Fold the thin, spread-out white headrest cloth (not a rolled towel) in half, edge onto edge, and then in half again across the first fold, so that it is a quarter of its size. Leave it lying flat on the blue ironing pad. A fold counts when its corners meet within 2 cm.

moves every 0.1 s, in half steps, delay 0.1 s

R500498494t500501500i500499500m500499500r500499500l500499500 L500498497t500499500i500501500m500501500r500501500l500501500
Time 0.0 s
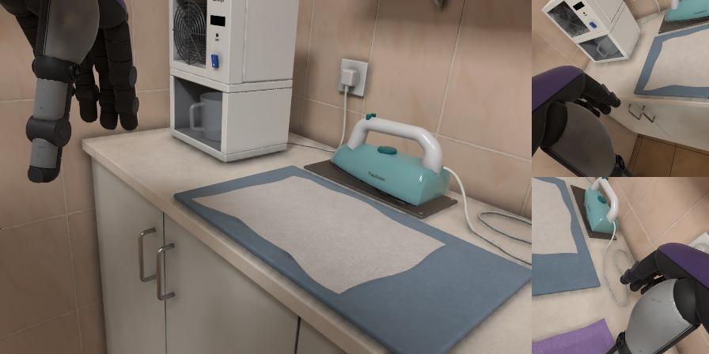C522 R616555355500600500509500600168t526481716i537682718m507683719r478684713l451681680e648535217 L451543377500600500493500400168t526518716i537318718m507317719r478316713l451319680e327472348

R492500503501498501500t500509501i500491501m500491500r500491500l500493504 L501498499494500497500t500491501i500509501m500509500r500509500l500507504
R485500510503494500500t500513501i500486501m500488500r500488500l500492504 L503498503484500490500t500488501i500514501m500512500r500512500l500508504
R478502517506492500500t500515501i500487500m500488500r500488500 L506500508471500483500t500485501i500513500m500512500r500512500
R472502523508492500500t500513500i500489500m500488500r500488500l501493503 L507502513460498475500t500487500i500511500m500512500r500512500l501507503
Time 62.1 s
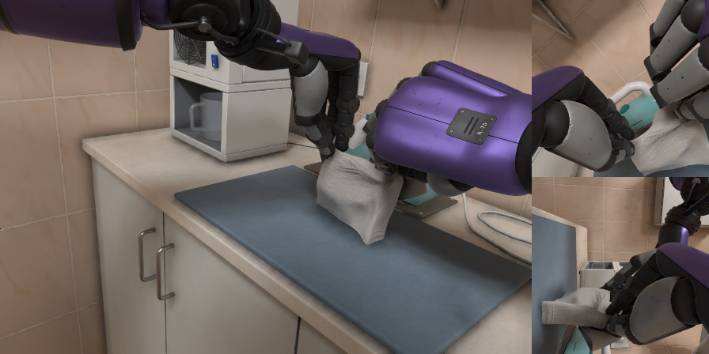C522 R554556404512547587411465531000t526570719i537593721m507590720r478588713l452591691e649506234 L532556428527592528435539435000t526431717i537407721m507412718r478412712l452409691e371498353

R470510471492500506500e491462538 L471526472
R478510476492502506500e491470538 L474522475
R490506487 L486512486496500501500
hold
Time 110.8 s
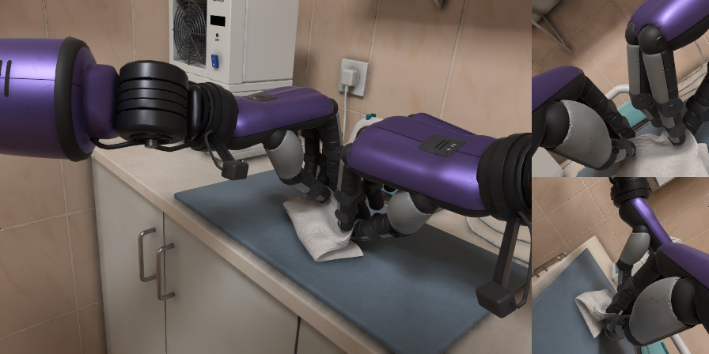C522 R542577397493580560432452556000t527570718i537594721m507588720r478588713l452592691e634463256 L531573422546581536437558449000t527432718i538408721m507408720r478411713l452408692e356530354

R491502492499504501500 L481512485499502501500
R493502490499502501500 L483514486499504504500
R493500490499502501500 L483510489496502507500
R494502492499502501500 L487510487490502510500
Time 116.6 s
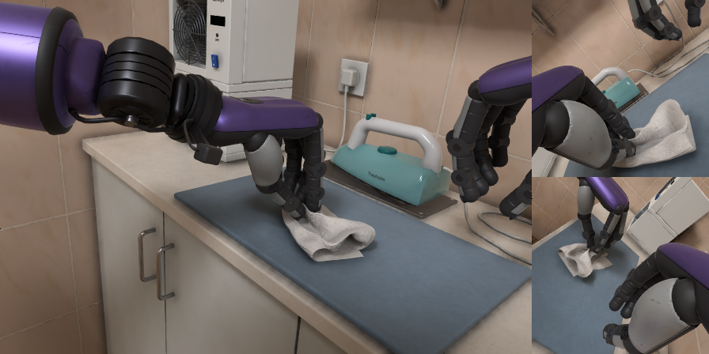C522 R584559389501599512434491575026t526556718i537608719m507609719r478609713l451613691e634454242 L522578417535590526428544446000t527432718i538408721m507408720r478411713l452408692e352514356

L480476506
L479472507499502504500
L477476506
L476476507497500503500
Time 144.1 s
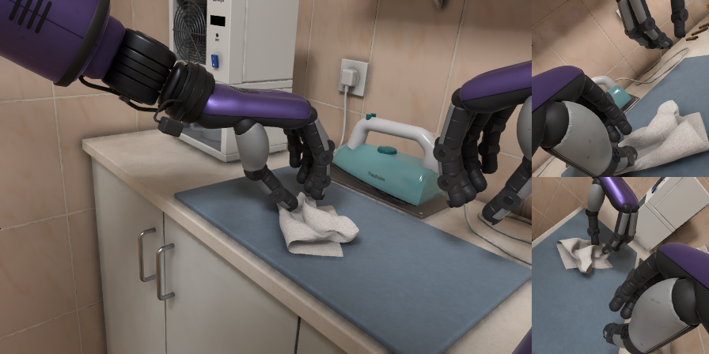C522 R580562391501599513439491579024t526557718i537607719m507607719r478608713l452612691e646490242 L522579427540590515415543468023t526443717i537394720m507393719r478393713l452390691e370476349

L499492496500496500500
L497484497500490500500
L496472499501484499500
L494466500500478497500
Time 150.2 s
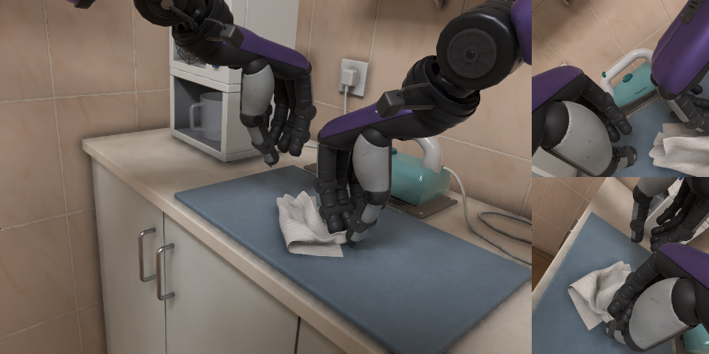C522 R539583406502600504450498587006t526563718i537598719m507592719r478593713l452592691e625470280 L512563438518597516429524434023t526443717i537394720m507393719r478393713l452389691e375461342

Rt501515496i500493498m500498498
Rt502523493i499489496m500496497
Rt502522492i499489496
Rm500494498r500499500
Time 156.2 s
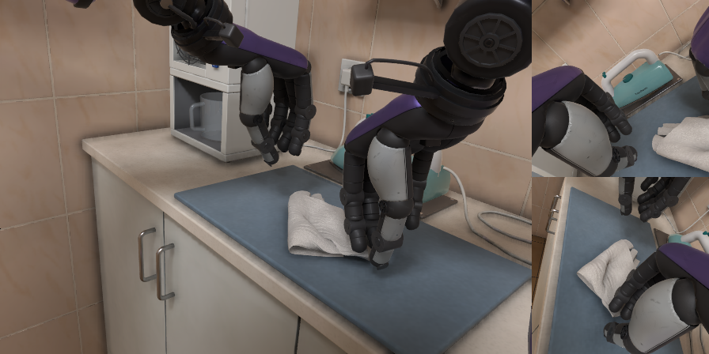C522 R546580387505599490479510597021t527558717i536605719m507606719r478606713l452610691e619449272 L512563438518597516429524434023t526443717i537394720m507393719r478393713l452389691e375461342

R548446479507480501500
R555448489511480500500
R561458500513480501500
R564464506513480501500
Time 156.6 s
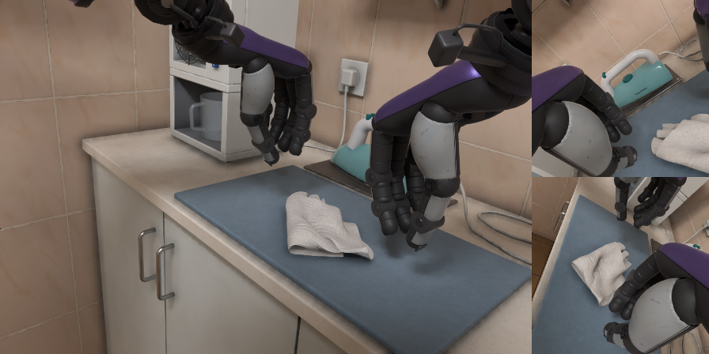C522 R556570385507600498464504593021t527558717i536605719m507606719r478606713l452610691e629454259 L512563438518597516429524434023t526443717i537394720m507393719r478393713l452389691e375461342

R568468507511480503500
R569472509511478503500
R567482509509480503500
R562490510506482503500
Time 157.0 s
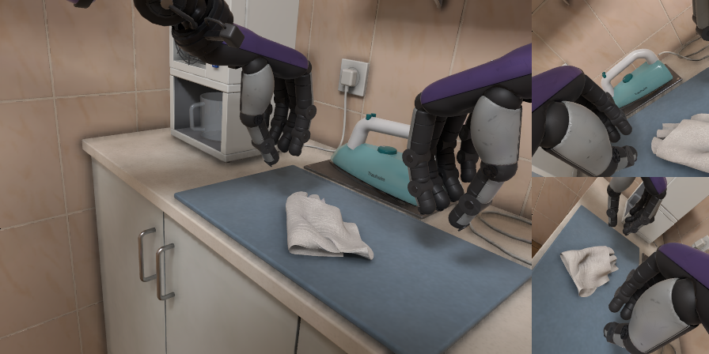C522 R570563388504600509448494585021t526558717i536605719m507606719r478606713l452610691e639469246 L512563438518597516429524434023t526443717i537394720m507393719r478393713l452389691e375461342

R551494511504486501500
R540494508504490501500
R524496504503496500500
hold
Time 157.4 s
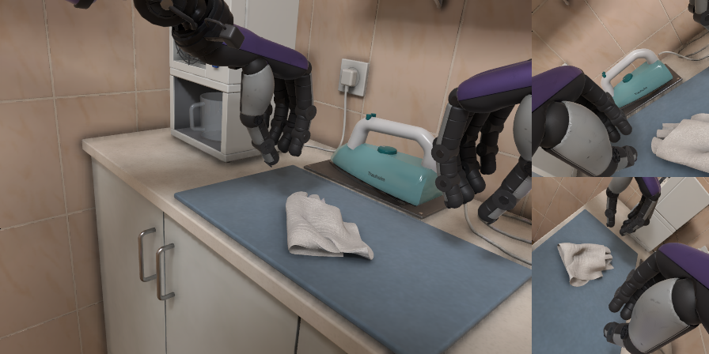C522 R580562391501599513439490579021t526558717i536605719m507606719r478606713l452610691e643479242 L512563438518597516429524434023t526443717i537394720m507393719r478393713l452389691e375461342

hold
hold
hold
Rt515507500i501517503m500505502r500501500
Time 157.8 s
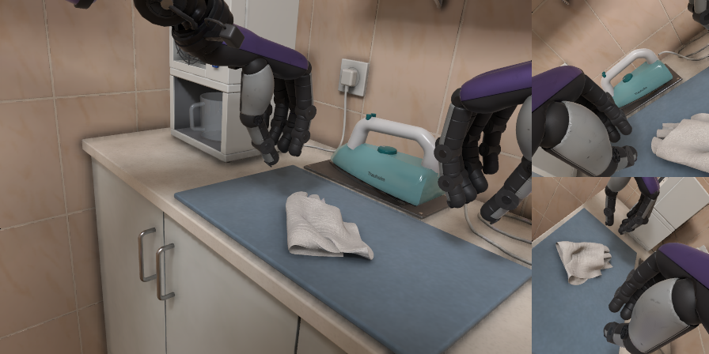C522 R580562391501599513440491579021t526558717i536605719m507606719r478606713l452610691e643479242 L512563438518597516429524434023t526443717i537394720m507393719r478393713l452389691e375461342

Rt558531490i504563500m499530509r498519505l498505501
Rt582560466i508610478m499591503r495563505l491527501
Rt567583439i508615453m500639469r492614482l483560491
Rt517588427i505568461m502621450r494607465l479580472
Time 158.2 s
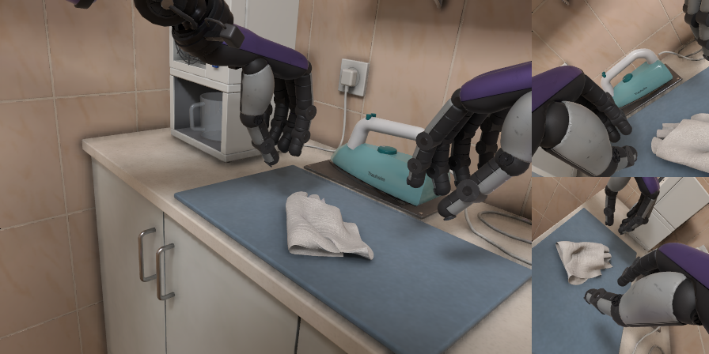C522 R580562391501599513440490579056t603603696i543697710m506674728r474652720l445629693e644479242 L512563438518597516429524434023t526443717i537394720m507393719r478393713l452389691e375461342

Rt488562446i502527478r497576455l485567464
Rt488526477i501512487m501513488r500520485l496529480
Rt491505499i496496505m500489510r500504496l500510491
Rt496481515i486449537m498440536r501468522l502493505
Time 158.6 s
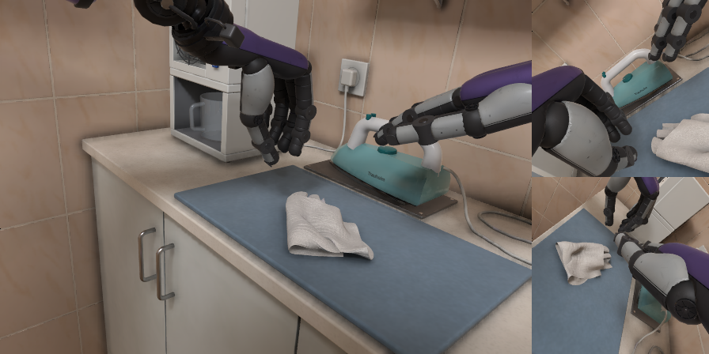C522 R580562391501599513440490579053t606677632i546747674m508764683r470744681l429703660e644479242 L512563438518597516429524434023t526443717i537394720m507393719r478393713l452389691e375461342

Rt483457522i484388551m499356519r506389525l507450522
Rt465434515i490364531m503334448r511339470l524383501
Rt445424493i498396504m505388413r511372421l528381451
Rt457448487m504465432r506448415l517426429
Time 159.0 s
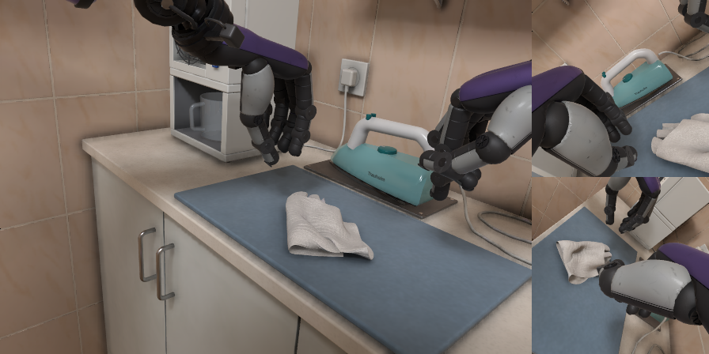C522 R580562391502599512440492579000t575622655i529617725m509589673r479593680l451609675e643479242 L512563438518597516429524434023t526443717i537394720m507393719r478393713l452389691e375461342

Rt476471493i501486496
Rt489494493i501496499r500500486
Rt497497495m500500498r500500497l501500492 Lt500502500i500497500m500498500r500497500l500497500
R486498506500502506500t497499497l500501493 L500498494t500511500i500489500m500489500r500488500l500489500
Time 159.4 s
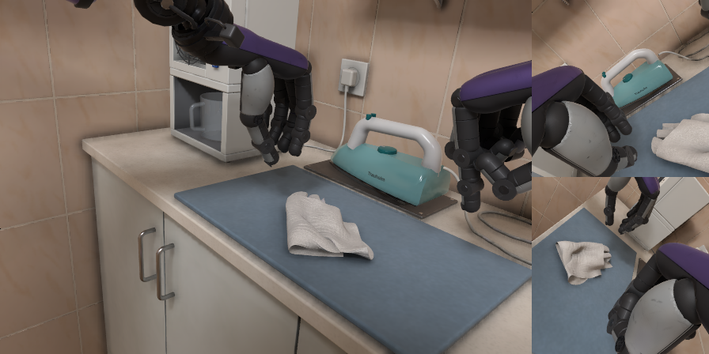C522 R580562391502599513440491579000t541578646i530586719m511576631r483570616l461567611e643479242 L512563438518597516429524434023t526443717i537394720m507393719r478393713l452389691e375461342

R466498520502506510500t498499497l500501495 L500498492t500519500i500482500m500484500r500487499l501484500e496550521
R447502535502510513500t497500497 L498502490500502503500t500518500i500482500m500483500r500486500l501484500e493558524
R434506545503514514500 L496506487499502504500m500489500r500488500l500489500e496562527
R430508549504516515500t498500499 L497504486496502504500e492564526
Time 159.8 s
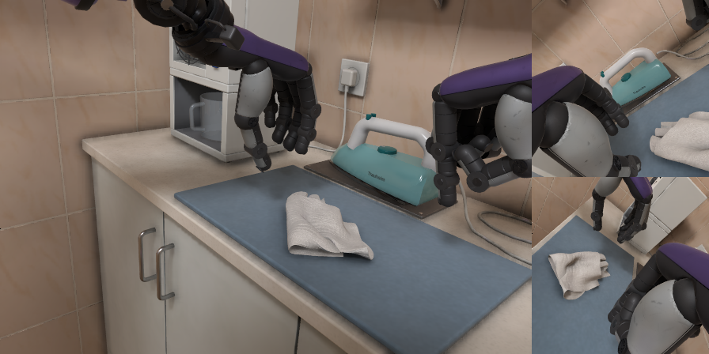C522 R571563397494599512445487582000t538577641i530584718m511576630r483570616l461568605e641477247 L512564437517597516428523434061t526462717i537374720m507375719r478377713l453371691e374463343

R429510548506516517500 L497504480494504506500e495566526
R429512551507516518500 L495508479494506506500e499564524
R430516552507516515500 L495510479494504506500e500564523
R431520551509516514500 L497512477493504507500e502574524
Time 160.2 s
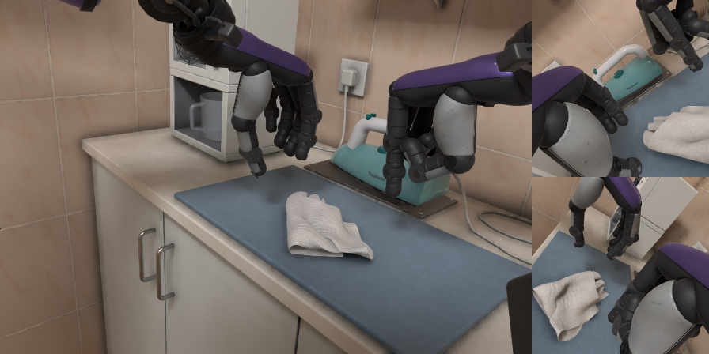C522 R555566409484598514457481588000t537577641i530584718m511576630r483570616l461568605e634468260 L511565434513598512425517436066t526464717i537372720m507372719r478371713l452368691e371468346

R433524549507516513500e434460594 L495510476493506507500e503576523
R445524539507512510500e433466586 L494510477493506507500e506570523
R461522526506508506500 L497508480494504506500e512564517
R468520516506506506500 L500506483496504504500e513556513
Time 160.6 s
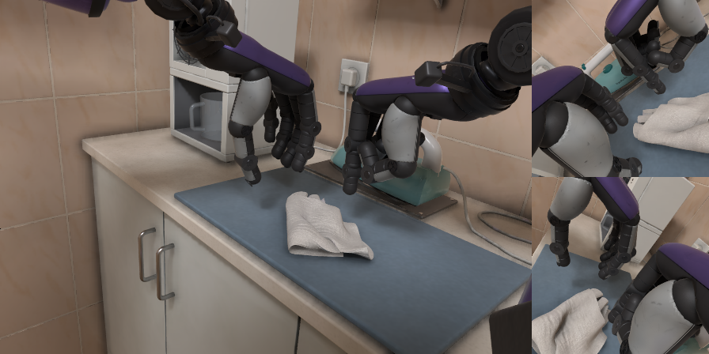C522 R542571420478596517467476591000t537577641i530584718m511576630r483570616l461568605e623458275 L510569430508599507423510438066t526464717i537372720m507372719r478371713l452368691e369475349

R469518515504506504500 L500504483496504504500e519556512
R473518519504506501500e388440584 L497506483496504507500e517554511
R476518522503508500500e402464578 L494508483496504504500e519552510
R487512513e440492556 L498504487497502503500e516542507
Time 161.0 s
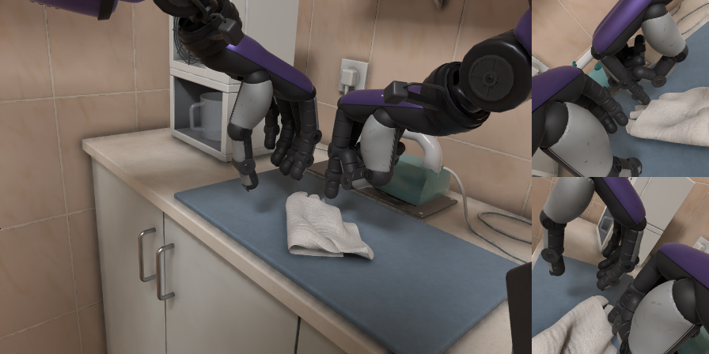C522 R536576425475595520472473592000t537577641i530584718m511576630r483570616l461568605e605444286 L509570426503600503420505440066t526464717i537372720m507372719r478371713l452368691e370481350

Re477512536
hold
hold
hold
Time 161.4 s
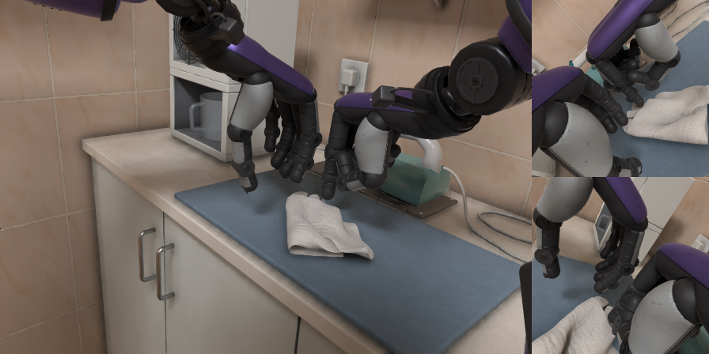C522 R535577426476595521474473593000t537577641i530584718m511576630r483570616l461568605e597440291 L509570425503600502420504440066t526464717i537372720m507372719r478371713l452368691e370482350

hold
R496500496 L500498497
R496500496 L500496497
hold
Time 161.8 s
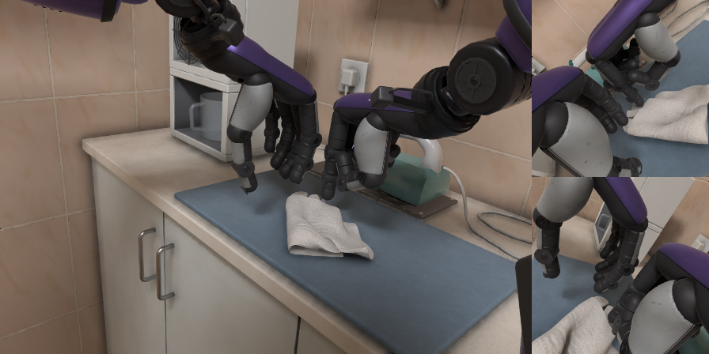C522 R535577426476595521474473593000t537577641i530584718m511576630r483570616l461568605e596439291 L509571426503600502420503440066t526464717i537372720m507372719r478371713l452368691e370483350

L499498499
hold
hold
R494504500
R493512504503500500500e510544530
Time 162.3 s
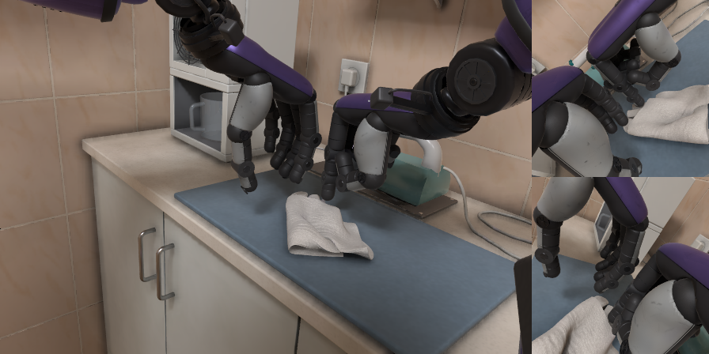C522 R535577426476595521474473593000t537577641i530584718m511576630r483570616l461568605e596439291 L509571426503600502420504440066t526464717i537372720m507372719r478371713l452368691e370483350

R496518507
R504518507
R506514508
R510512507
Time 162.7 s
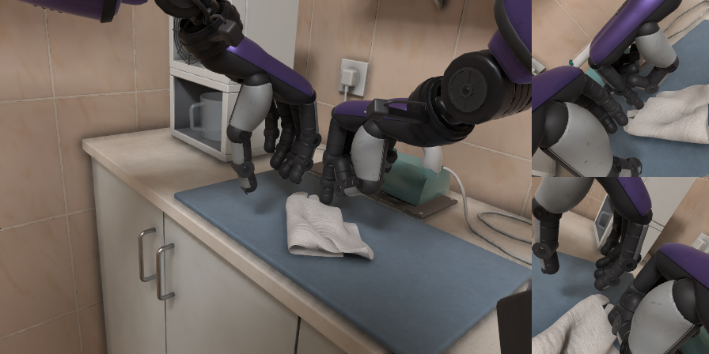C522 R536581429477595521473472592000t537577641i530584718m511576630r483570616l461568605e597442293 L509571426503600502420504440066t526464717i537372720m507372719r478371713l452368691e370483351

R511508508
R510504510
R506500506
hold
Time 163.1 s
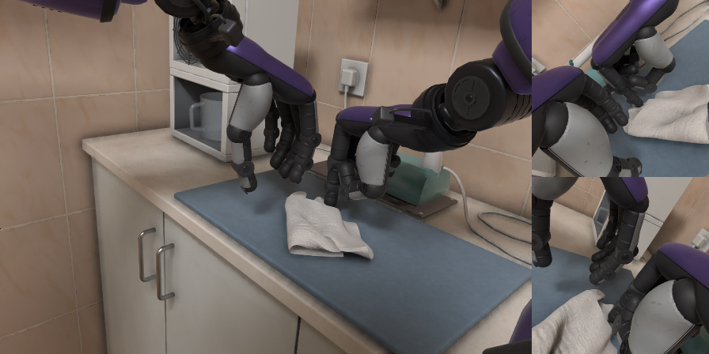C522 R538583431476595521473473592000t537577641i530584718m511576630r483570616l461568605e601448294 L509571426503600503420504440066t526464717i537372720m507372719r478371713l452368691e370483351

hold
hold
hold
hold
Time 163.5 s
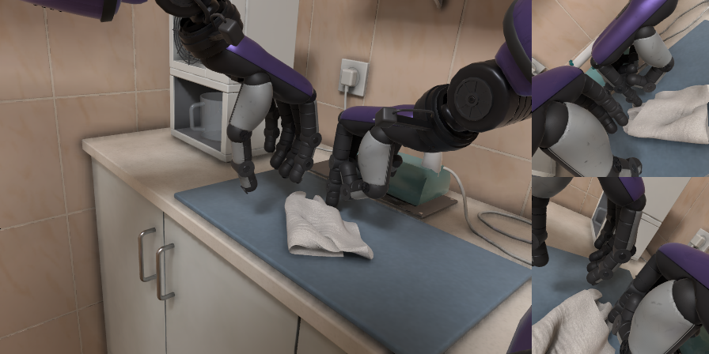C522 R539583432476595522474472592000t537577641i530584718m511576630r483570616l461568605e602449294 L509571426503600502420504440066t526464717i537372720m507372719r478371713l452368691e370483350

hold
hold
R494498494
hold
hold
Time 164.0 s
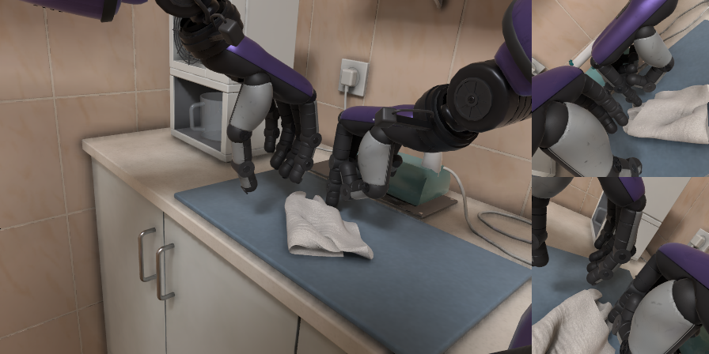C522 R539583432476595522474472592000t537577641i530584718m511576630r483570616l461568605e601448294 L509571426503600502420504440066t526464717i537372720m507372719r478371713l452368691e370483350

hold
R496500496
R496502496
R496506496
R496506496
R496506496
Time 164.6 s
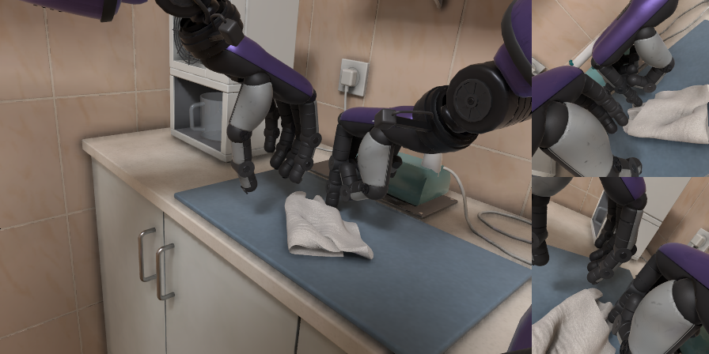C522 R539584432476595522474472592000t537577641i530584718m511576630r483570616l461568605e601448294 L509571426503600502420504440066t526464717i537372720m507372719r478371713l452368691e370483350

R496504496
R494502494
hold
hold
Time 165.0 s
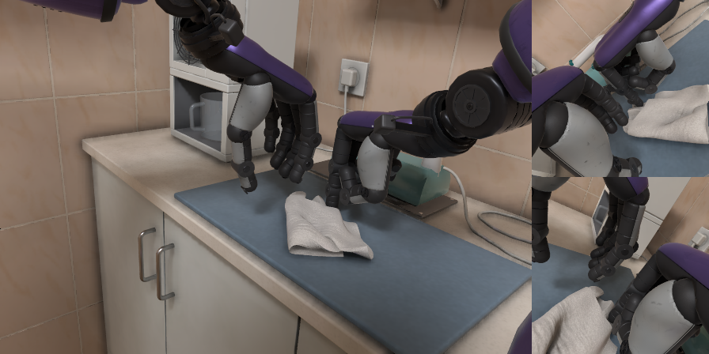C522 R539585432476595522474472592000t537577641i530584718m511576630r483570616l461568605e601449295 L509571426503600502420504440066t526464717i537372720m507372719r478371713l452368691e370483350

hold
R496502496
hold
R496504499
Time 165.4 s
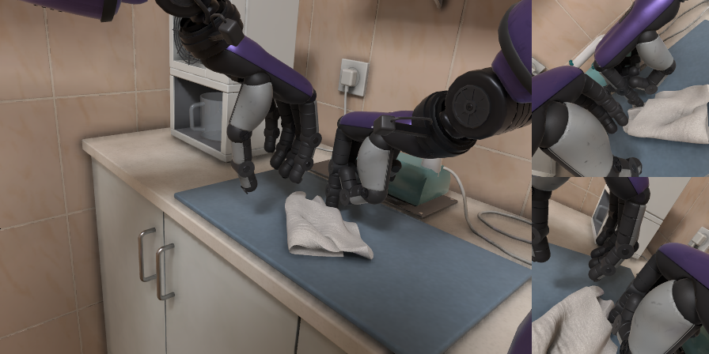C522 R539585432476595522474472592000t537577641i530584718m511576630r483570616l461568605e600448295 L509571426503600502420504440066t526464717i537372720m507372719r478371713l452368691e370483350

R496504501
R496504501i499500500
R496504501
Ri499503501
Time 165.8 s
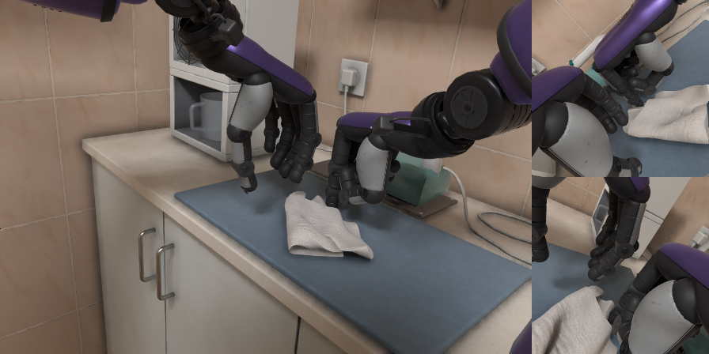C522 R539586433476595522474472592000t537577641i530581717m511576630r483570616l461568605e601450296 L509571426503600502420504440066t526464717i537372720m507372719r478371713l452368691e370483350

R497506497
Ri499505502
Ri499506502
hold
Ri499506502
Ri498507502
hold
Ri498507502
hold
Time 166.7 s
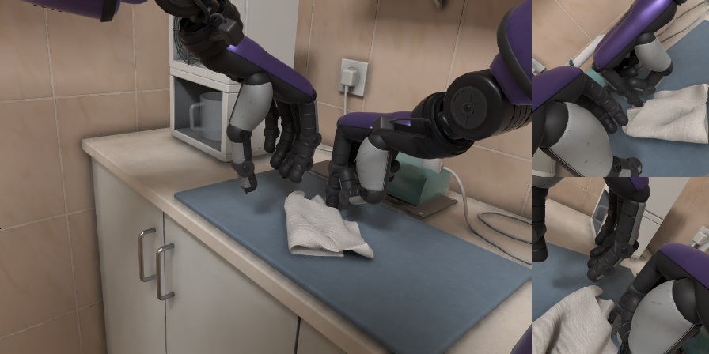C522 R539586433476595522474472592000t537577641i530582717m511576630r483570616l461568605e601450296 L509571426503600502420504440066t526464717i537372720m507372719r478371713l452368691e370483351

Ri498508502
hold
L501498499
R496508496i498509503 L508504497
Ri498510503e507538521 L517510494e528550505
Re509538520 L524522493e533568507
L525532494e534576505
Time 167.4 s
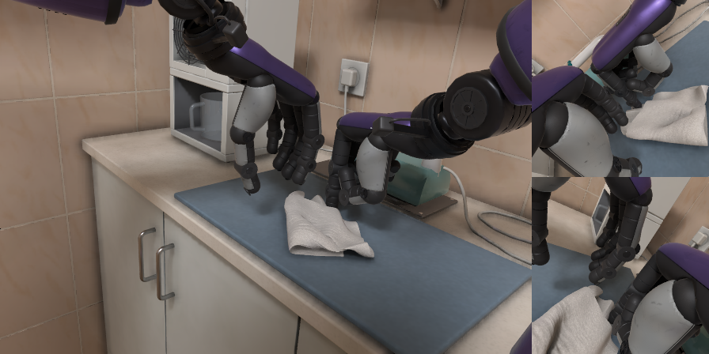C522 R539586433476595522474472592000t537577641i530583718m511576630r483570616l461568605e601450296 L511572425503600502420503440066t526464717i537372720m507372719r478371713l452368691e371485351

L520538494e528580505
Ri498509503 L514538494e518580504
L507530496e514566503
L501524496e513556501
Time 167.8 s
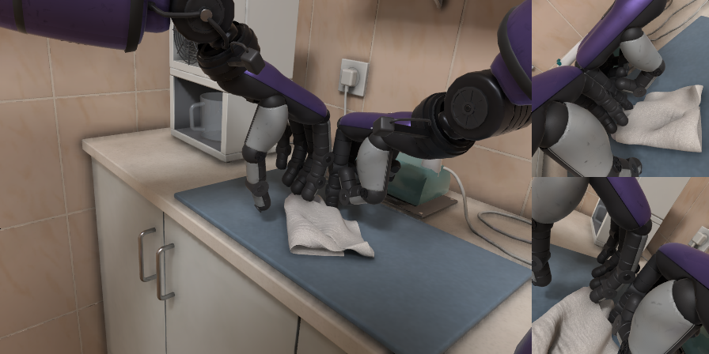C522 R539586433476595522474472592000t537577641i530585718m511576630r483570616l461568605e601450296 L515579425502600502420503440066t526464717i537372720m507372719r478371713l452368691e375496352

R496506496i499506502 L500510497
Ri499504501
Ri499504501
Ri499503501
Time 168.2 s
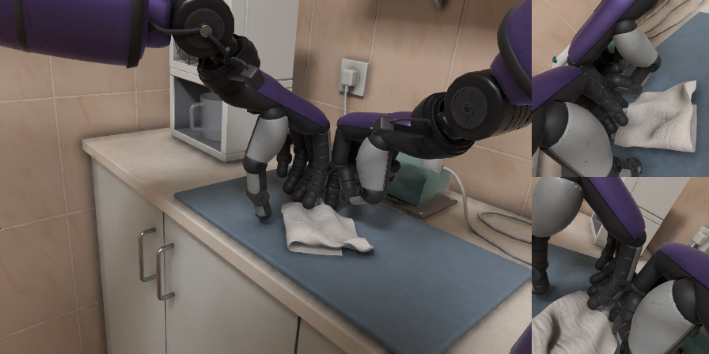C522 R539586433476595522474472592000t537577641i530587719m511576630r483570616l461568605e601450296 L516583425503600503420504440066t526464717i537372720m507372719r478371713l452368691e374501352

Ri498508502 L500500497
Ri499502500
R494508497
L500498497
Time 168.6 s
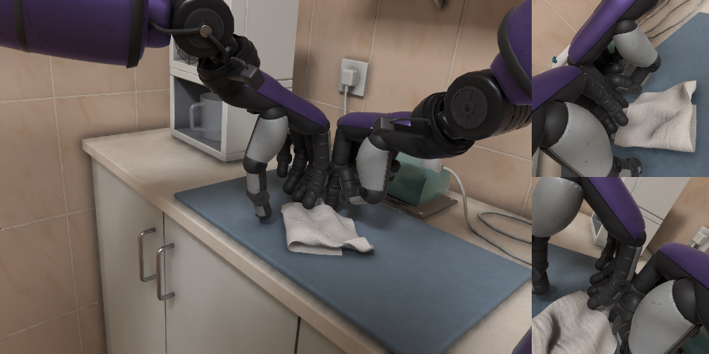C522 R539586433476595522474472592000t537577641i530585718m511576630r483570616l461568605e601450296 L516583424503600502420504440066t526464717i537372720m507372719r478371713l452368691e374501352

Ri499506502
hold
Ri499505501
Ri499503501 L500500497
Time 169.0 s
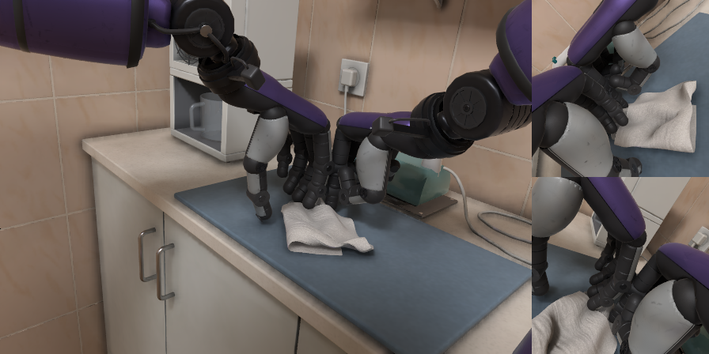C522 R539586433476595522474472592000t537577641i530585718m511576630r483570616l461568605e601451296 L516583424503600503420504440066t526464717i537372720m507372719r478371713l452368691e375501352

hold
hold
Ri499502500 L500500497
L499502499
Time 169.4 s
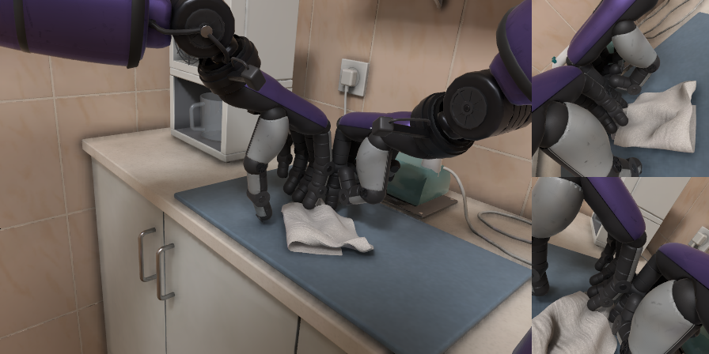C522 R539586433476595522474472592000t537577641i530585718m511576630r483570616l461568605e601450296 L516583424503600503420504440066t526464717i537372720m507372719r478371713l452368691e375501352

Ri499502500
Ri499505501
L499500496i501500499
Ri499506502
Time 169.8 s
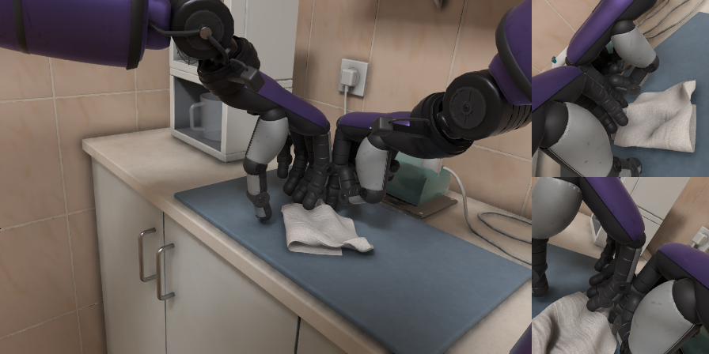C522 R539586433476595522474472592000t537577641i530583718m511576630r483570616l461568605e601451296 L516583424503600503420504440066t526464717i537372719m507372719r478371713l452368691e374501352

L496502496
L487500496
Ri499504501 L479500496
Ri499503501 L476500496i499501500
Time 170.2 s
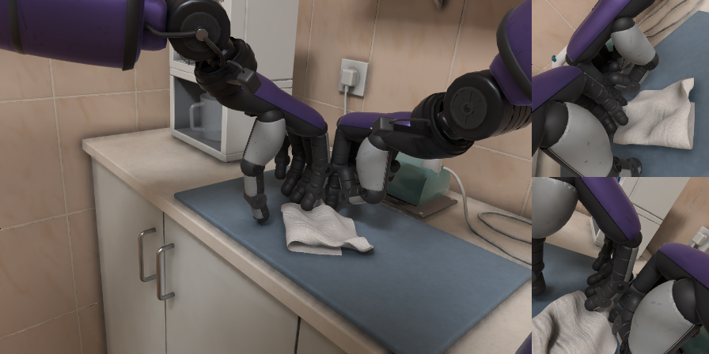C522 R539586433476595522474472592000t537577641i530585718m511576630r483570616l461568605e601450296 L514583424503600503420504440066t526464717i538372719m507372719r478371713l452368691e373501353

L476500496i499501501
Ri499503501 L477500495
L480502495
hold
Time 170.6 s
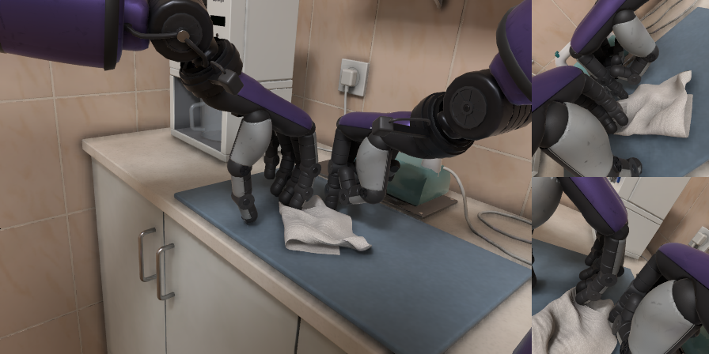C522 R539586433476595522474472592000t537577641i530585718m511576630r483570616l461568605e601451296 L509584423503600503420505440066t526464717i537371720m507372719r478371713l452368691e367500354

hold
Ri499502500 L499500499499500501500
Ri500501500 Li499502500
L499500499
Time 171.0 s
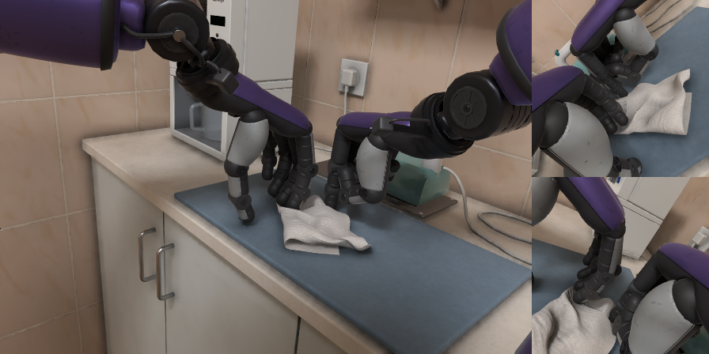C522 R539586433476595522474472592000t537577641i530586718m511576630r483570616l461568605e601450296 L508584423503600503420504440066t526464717i537371720m507372719r478371713l452368691e366501354

Ri500498500
Ri500497499
Ri500499499
Ri500499499 L491500497i500502499
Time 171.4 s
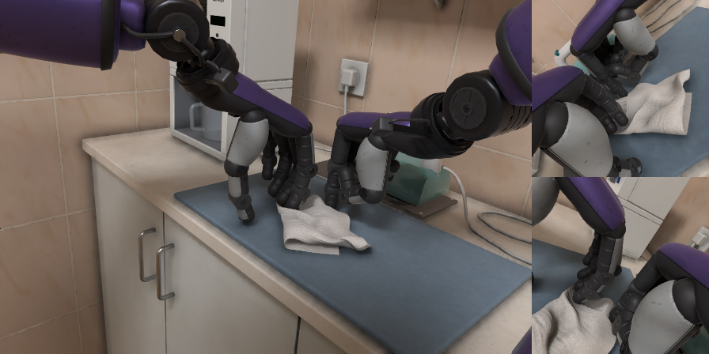C522 R539586433476594522474471592000t537577641i530585718m511576630r483570616l461568605e601450296 L509584423503600502420504440066t526464717i536372720m507372719r478371713l452368691e366501354

Ri500496499 L484502496
L480502495
Ri501492497 L480500495
Ri501494497 L483500495i501500500
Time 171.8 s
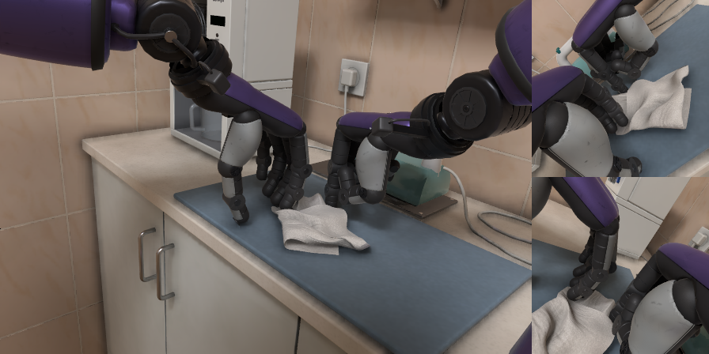C522 R539586433476594522474472592000t537577641i530584718m511576630r483570616l461568605e601450296 L505584423503600503420504440064t526463717i536374719m507372719r478371713l452368691e363500354

L483500495i501499500
Ri501496498 L487502496t500502500
Ri501495498
Ri501493498 L497500497t500503501i499499501
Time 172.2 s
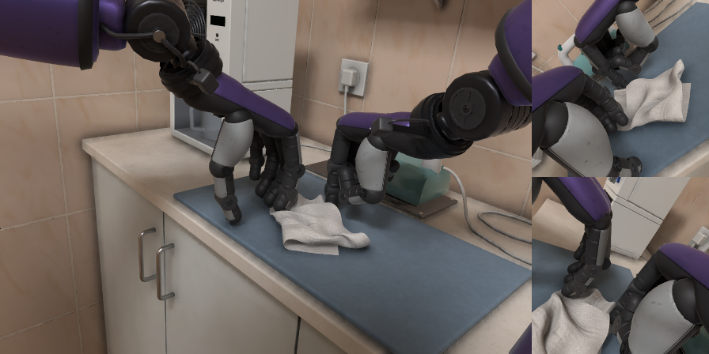C522 R539586433476594522474472592000t537577641i531581716m511576630r483570616l461568605e601451296 L503584422503600503420504440064t527463717i537372719m507372719r478371713l452368691e359500355

Ri501492497 Lt499503501
R497508492i502491496 Lt499503501
Ri502491496
Ri502490496
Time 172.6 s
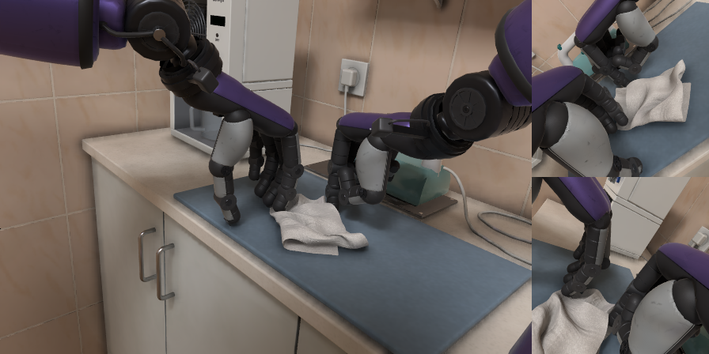C522 R539586434476594522474471592000t537577641i532575714m511576630r483570616l461568605e601450296 L502584422503600502420504440066t527464718i536371720m507372719r478371713l452368691e360500355

hold
Lt499502500i501501499
hold
Ri500494497
Ri500495498
Ri500496498
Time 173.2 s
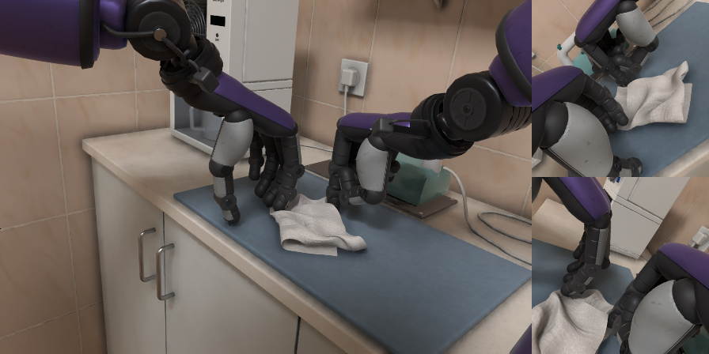C522 R539586433476595522474472592000t537576641i532571713m511576630r483570616l461568605e601451296 L502584422503600502420503440066t527464718i537372719m507372719r478371713l452368691e360500355

Ri500497499
Ri499502500 Lt499502500
Ri499503500
Ri499501500 L497494497
